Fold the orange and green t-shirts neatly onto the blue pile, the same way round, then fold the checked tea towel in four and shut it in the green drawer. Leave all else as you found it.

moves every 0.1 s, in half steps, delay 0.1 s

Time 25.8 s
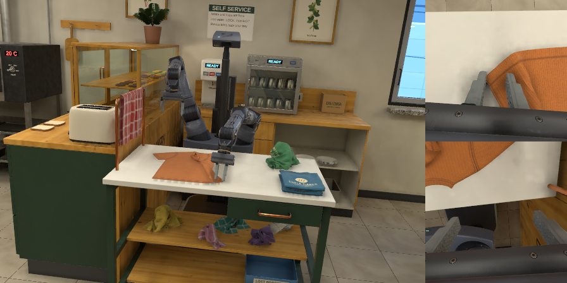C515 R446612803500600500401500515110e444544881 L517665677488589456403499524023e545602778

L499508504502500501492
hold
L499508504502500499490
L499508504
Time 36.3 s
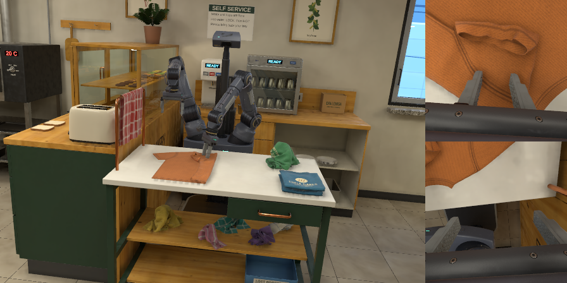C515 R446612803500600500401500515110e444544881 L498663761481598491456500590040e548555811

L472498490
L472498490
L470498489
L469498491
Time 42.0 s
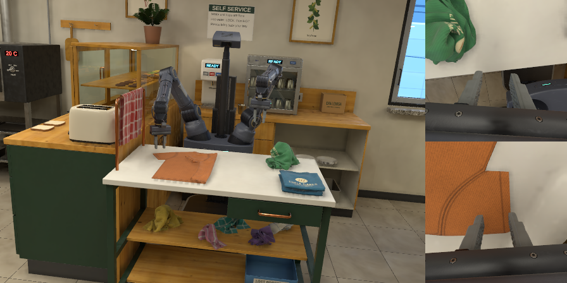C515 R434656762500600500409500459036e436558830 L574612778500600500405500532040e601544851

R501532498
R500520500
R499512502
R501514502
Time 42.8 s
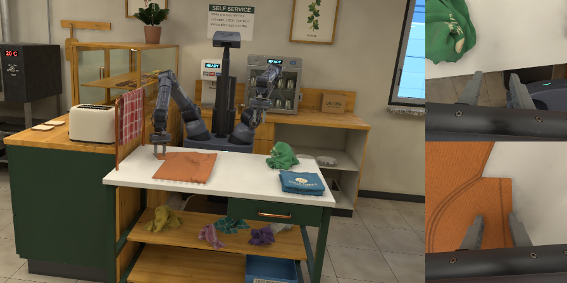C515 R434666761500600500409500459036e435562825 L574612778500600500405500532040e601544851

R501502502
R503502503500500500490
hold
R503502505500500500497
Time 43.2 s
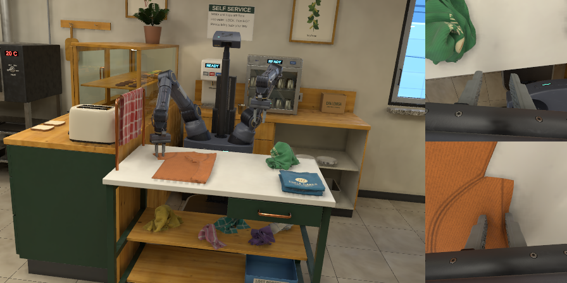C515 R434666761500600500409500459026e435562825 L574612778500600500405500532040e601543851

R505502506
R505502506500500500496
R505502504
R505502504500500500496
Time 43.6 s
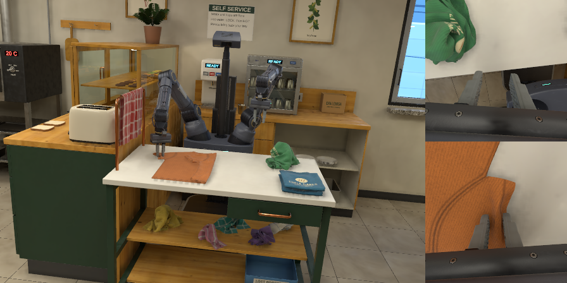C515 R435666761500600500409500460019e435562825 L574612778500600500405500532040e601543851

R505502506
R505502506500500500496
R505502504
R505502504501500498497
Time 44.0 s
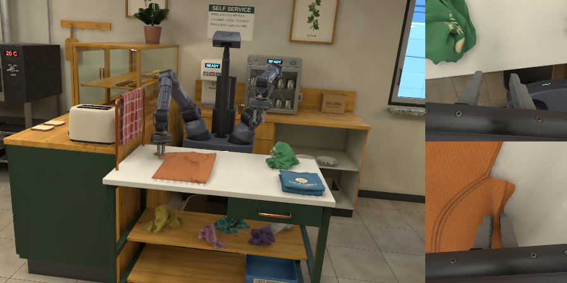C515 R436666761500600500409499460011e436562825 L574612778500600500405500532040e601544851

R505502506
R505502506500500500497
hold
R505502506
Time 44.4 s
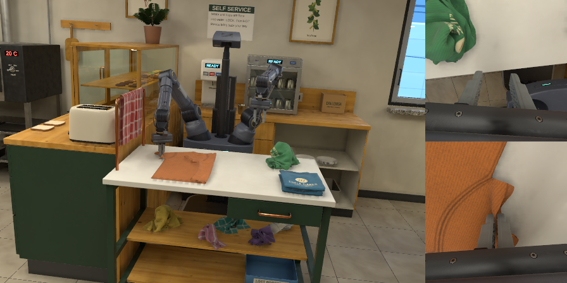C515 R437666762500600499408500460004e436561826 L574612778500600500405500532040e601544851

hold
R505502504
R503502503502500501490
hold
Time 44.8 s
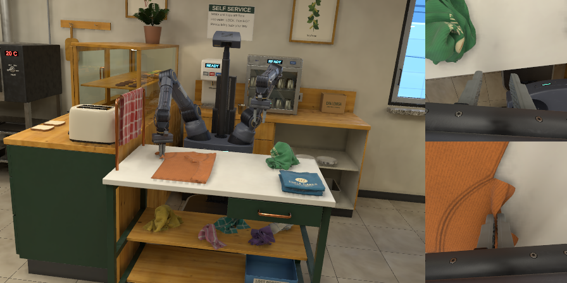C515 R437666762500600500408500460003e436561825 L574612778500600500405500532040e601544851

hold
hold
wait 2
R508490502
R512478501
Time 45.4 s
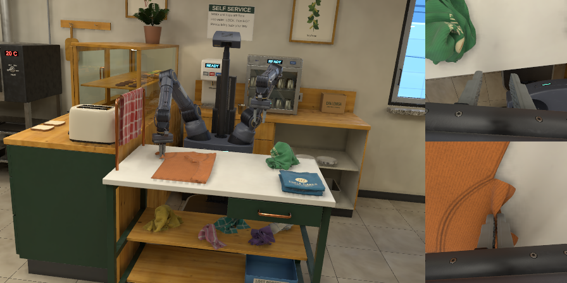C515 R437666762499600500408500460003e436561825 L574612778500600500405500532040e601544851

R515470500
R515470500
R508480502
hold
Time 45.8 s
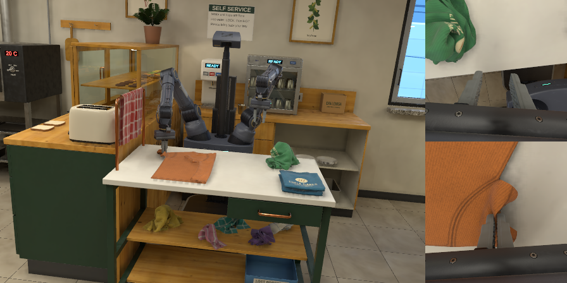C515 R440660762499600500408500460003e438559827 L574612778500600500405500532040e601544851

hold
hold
R510488501499504502500
R521476500499510504500
R523470498500514506500
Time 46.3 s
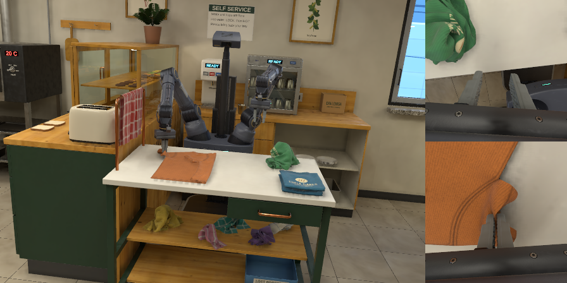C515 R441659762499600500408499461003e439558828 L574612778500600500405500532040e601544851

R523472498500514506500
R523472498500514506500
R523472500500514506500
R525476499500514506500
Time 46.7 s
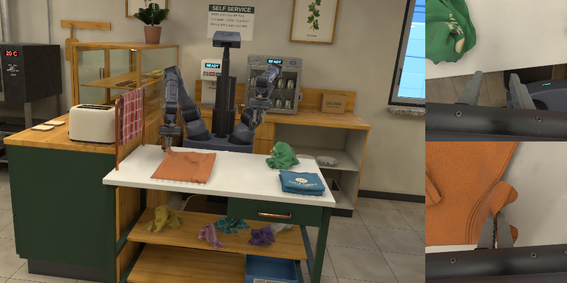C515 R446654761495600501405495471003e443556828 L574612778500600500405500532040e601544851

R528482498500514508500
R528486498500514508500
R528484498500514506500
R528484498500514506500
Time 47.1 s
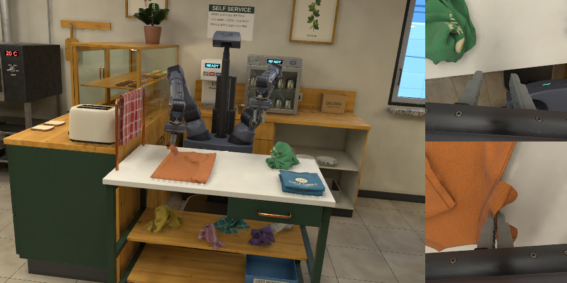C515 R452649760489599502402489481003e448554828 L574612778500600500405500532040e601544851

R530484498500514506500
R534486497500516508500
R538488497502518509500
R543488496502520509500
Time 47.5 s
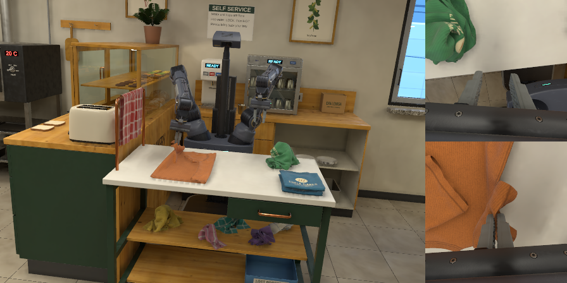C515 R459646759484599503402484492003e453554826 L574612778500600500405500532040e601544851

R543490496499522510500
R542496498499520510500
R543502496499520510500
R543504496501520511500
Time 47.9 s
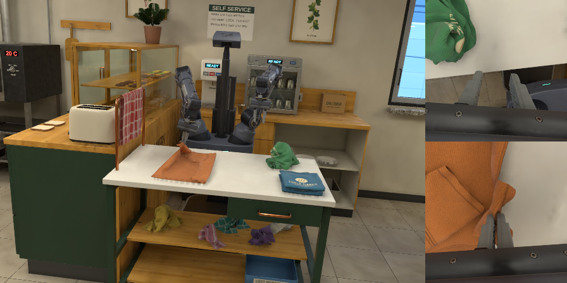C515 R468644758477597507403477507003e461554822 L574612778500600500405500532040e601544851

R543506496502522509500
R541512495500522508500
R538516497499520510500
R537518496499520510500
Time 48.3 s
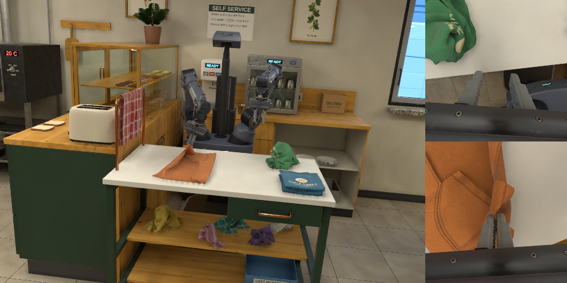C515 R478647756471595512408469524003e472559815 L574612778500600500405500532040e601544851

R538520497499520510500
R537526496500520508500
R532528497502520509500
R530530498501522511500
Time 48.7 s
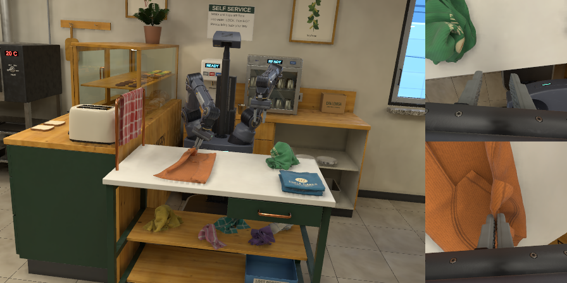C515 R487652755466593517415462537003e481565810 L574612778500600500405500532040e601544851

R527528500500520508500
R516518501499512504500
R504504501
hold
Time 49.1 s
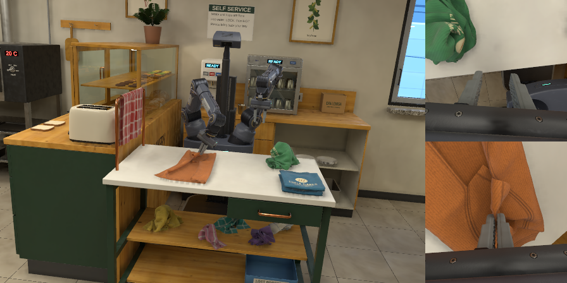C515 R491657754464591522422458546003e485569807 L574612778500600500405500532040e601544851

hold
hold
hold
R498500501
hold
R498498501
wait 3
R499500504496502493510
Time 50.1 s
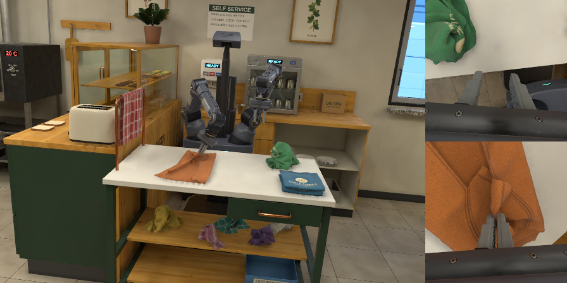C515 R491657754464591522422458546003e485569807 L574612778500600500405500532040e601544851

R498500506490502485513
R498500508487502480500
R498500506487504480522
R499500504487504480500
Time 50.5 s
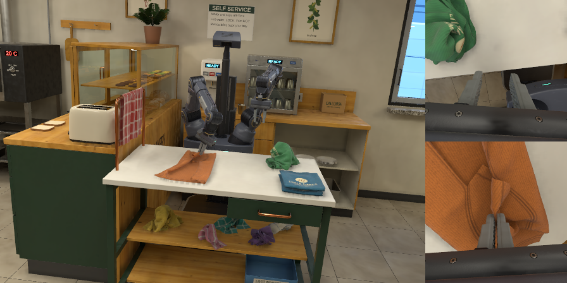C515 R491657755473595516419468550009e480565810 L574612778500600500405500532040e601544851

R498500506489502480515
R498500508490502483500
R496500507491502487513
R496500507491502487500
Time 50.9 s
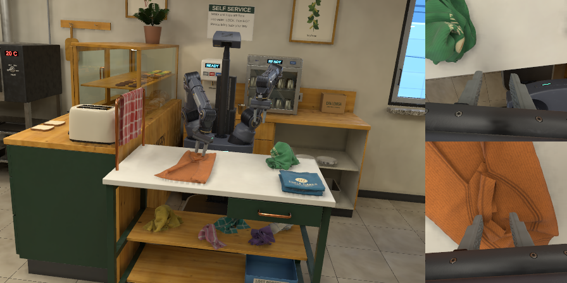C515 R491658756488599508417486554045e472560815 L574612778500600500405500532040e601544851

R494498507491502487513e465488513
R492500506491502487500
R494502507493502488500
R498504506496500493500
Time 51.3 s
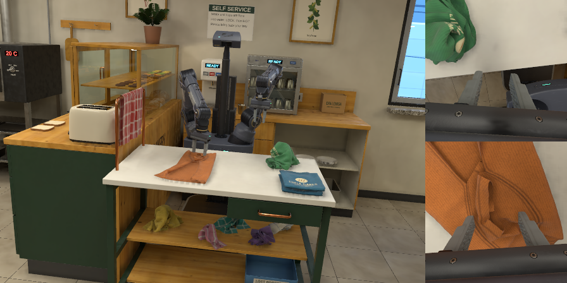C515 R490658757498600501417497556064e465557818 L574612778500600500405500532040e601543851

R499510504
R499512504
R501512502
R511506497
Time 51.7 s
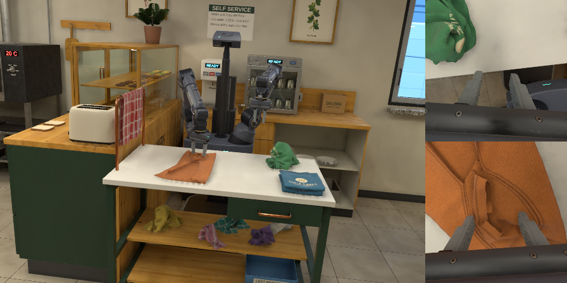C515 R489660757500600500417500555064e465557818 L574612778500600500405500532040e601543851

R522502490
R527500487
R527498485
R527498485
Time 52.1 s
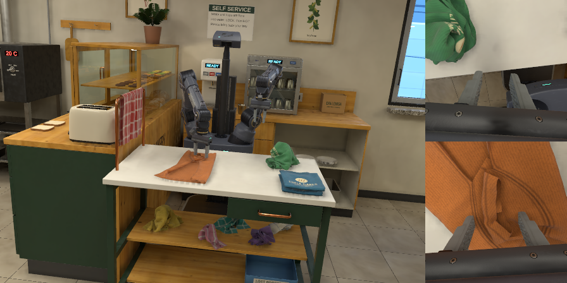C515 R493661755499600500417499555064e467559815 L574612778500600500405500532040e601543851

R527498487
R527498487
R527498485
R527500485
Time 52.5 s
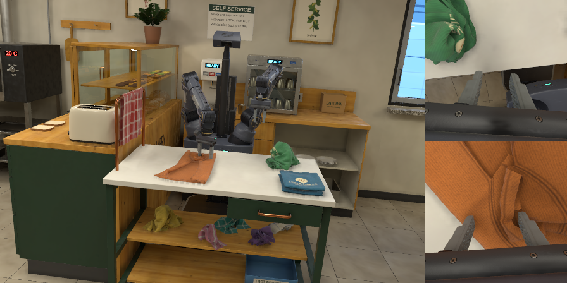C515 R499661752499600500417499555064e471561812 L574612778500600500405500532040e601543851

R525498486
R525498486
R523494486
R515476492
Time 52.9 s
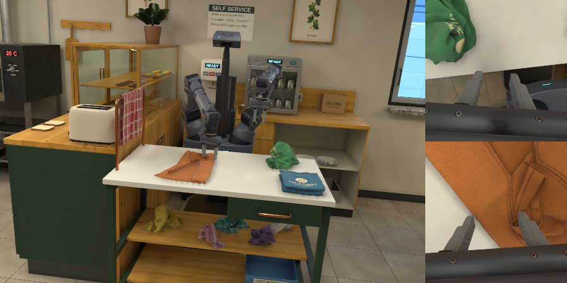C515 R506661748499600500417499555064e476565809 L574612778500600500405500532040e601543851

R503454497
R497444497
R494448498
R496466499
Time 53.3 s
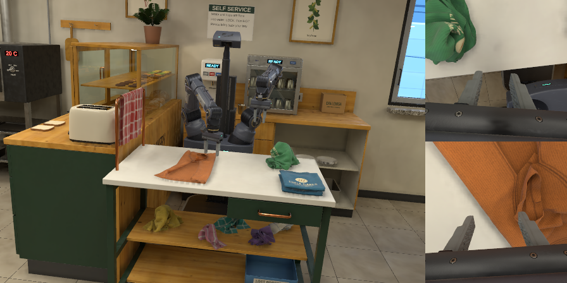C515 R507652746499600500417499555064e476562812 L574612778500600500405500532040e601543851

hold
hold
hold
R465486490496492499495
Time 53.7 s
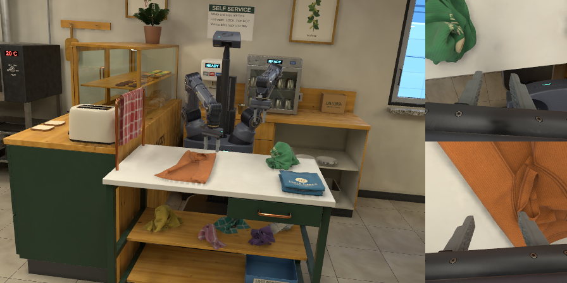C515 R507649746499600500417499555064e476562812 L574612778500600500405500532040e601543851

R433474479494484500490
R418468474493482502500
R418468474495482503485
R420468475495482503500
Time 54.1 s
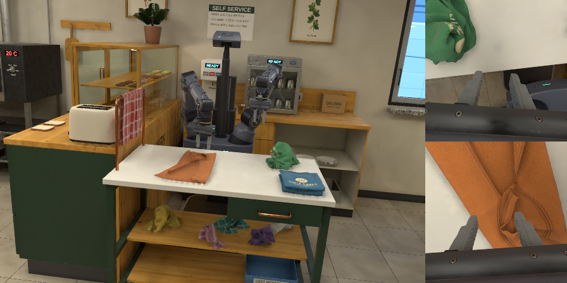C515 R491643741499600496410501544049e467560814 L574612778500600500405500532040e601543851

R422468475495480503495
R420466475493480502500
R422468475493482502495
R422470475493482502500
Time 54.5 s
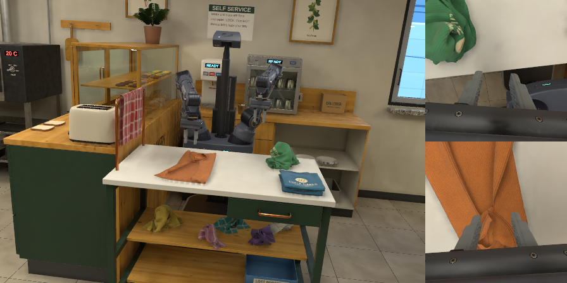C515 R476637736498600492405501532039e461560815 L574612778500600500405500532040e601543851

R420468473495482503494
R422468475495482503500
R429472478493482502500
R456482487495488503500
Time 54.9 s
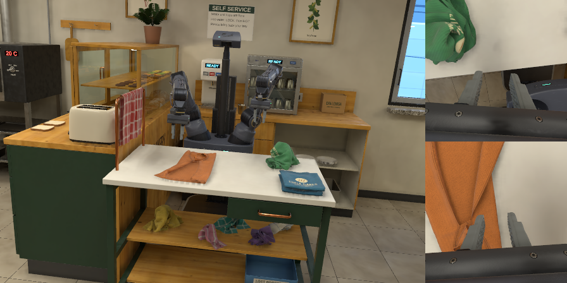C515 R458630730498599488402501519033e454562815 L574612778500600500405500532040e601543851

hold
hold
hold
hold
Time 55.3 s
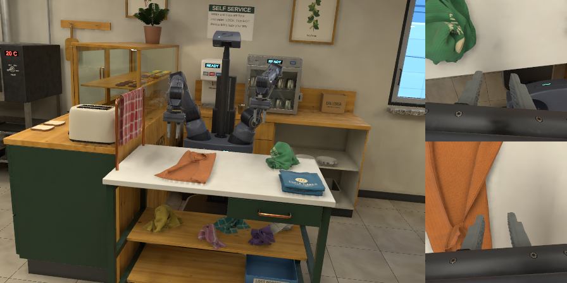C515 R455629729498599486401500515033e452562815 L574612778500600500405500532040e601543851

R499498502
R496508486496500501500
R487526457487500501500
R481542436483500501500
R481546430480500503500
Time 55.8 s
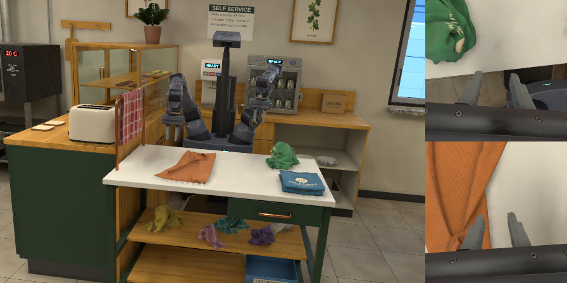C515 R453633722497598480401500515033e452565813 L574612778500600500405500532040e601543851

R481544430480500503500
R481544430480500503500
R481544430479500502500
R480542432479500502500
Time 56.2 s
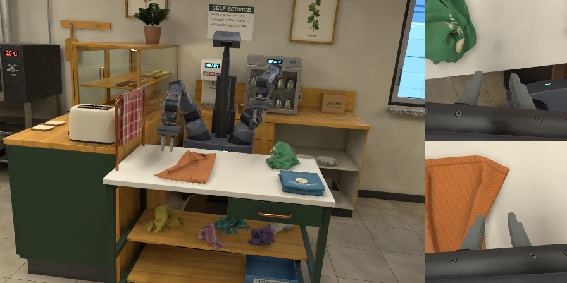C515 R448643707495594467401500515033e452574804 L574612778500600500405500532040e601543851

R480542432480500505500
R483544430480500505500
R486542442483500501500
R492536464
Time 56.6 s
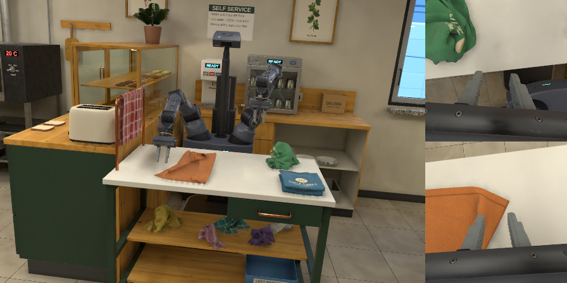C515 R444653692493589454401500515033e452587797 L574612778500600500405500532040e601543851

R495532480
R498530487
R499528489
R499524496
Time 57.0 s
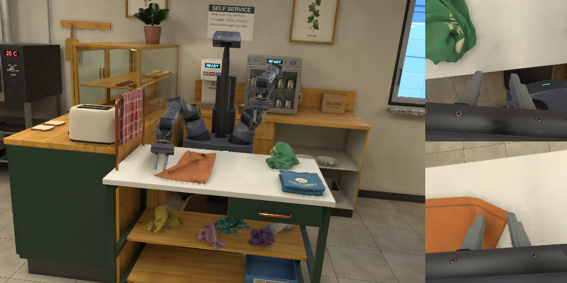C515 R443661687493588452401500515033e453597793 L574612778500600500405500532040e601543851

R500520500
R499516502
R499512504
R499506504
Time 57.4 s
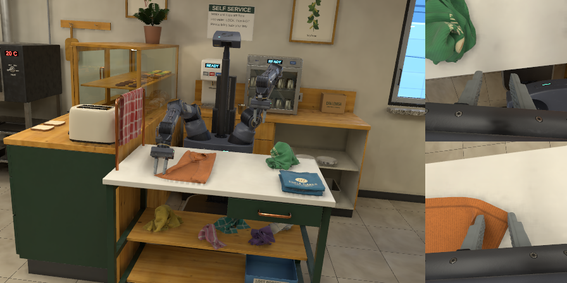C515 R443665686493588452401500515033e453601791 L574612778500600500405500532040e601543851

R501502504499500502495
R501502502
R501502502500500500490
R503502503500500500490
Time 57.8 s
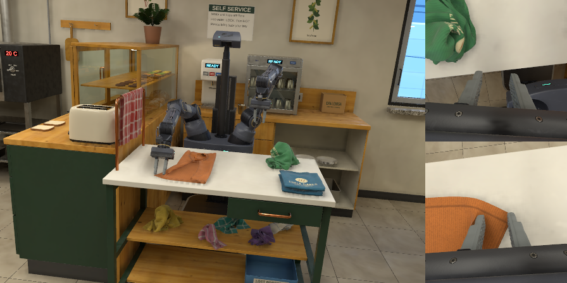C515 R443665686493587452401500515023e453600792 L574612778500600500405500532040e601543851

R501502502502500501497
R501502502
R503502503500500500496
R503502503
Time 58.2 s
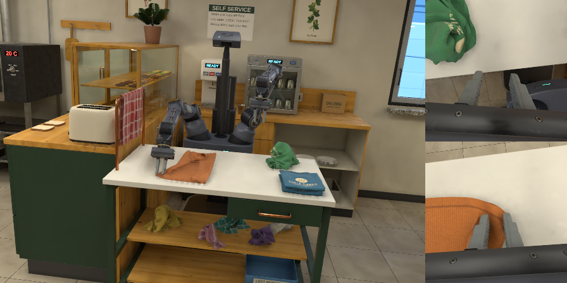C515 R444665686493587452401500515017e454601791 L574612778500600500405500532040e601543851

R503502503500500500495
hold
R503502503502500501497
hold
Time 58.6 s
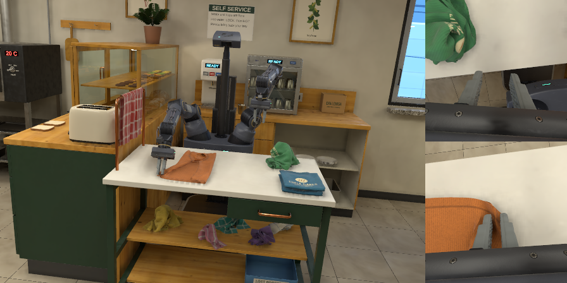C515 R444665686493587452401500515007e454600791 L574612778500600500405500532040e601543851

R504502501500500500497
hold
R503502503
R503502503
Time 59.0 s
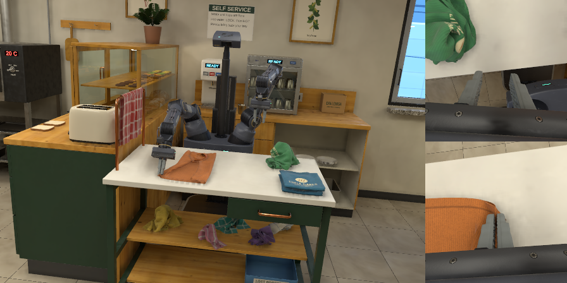C515 R444665686492587452401500516003e454600791 L574612778500600500405500532040e601543851

R504502501
hold
R503502503
hold
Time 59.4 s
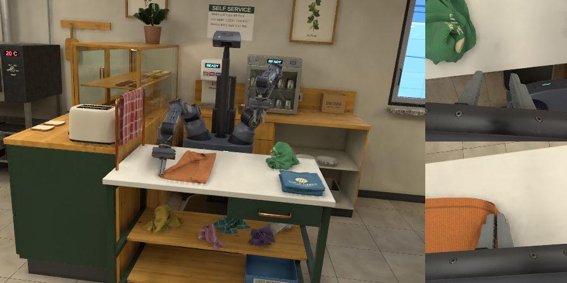C515 R445665686492587452401500516003e454600791 L574612778500600500405500532040e601543851

hold
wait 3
R506494500500498500500
R511484499498498499500
R513478498496498501500
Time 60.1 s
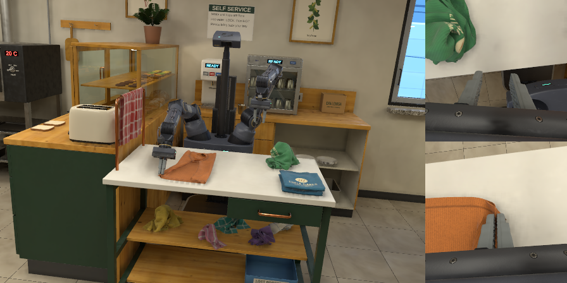C515 R445665685493587452401500515003e454600791 L574612778500600500405500532040e601543851

R509476496496498501500
R509476496496498499500
R511478497496498499500
R516484494496496501500
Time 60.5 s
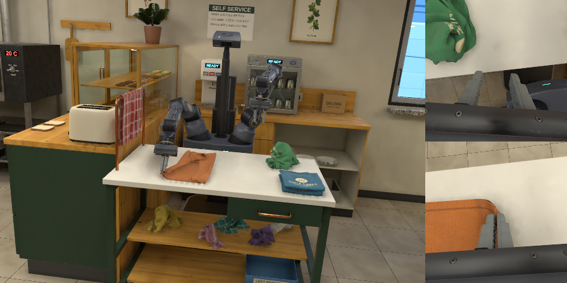C515 R448660684493586449401500513003e455598792 L574612778500600500405500532040e601543851

R519488493496496501500
R519490491494496500500
R520490489494496500500
R519492491494498500500
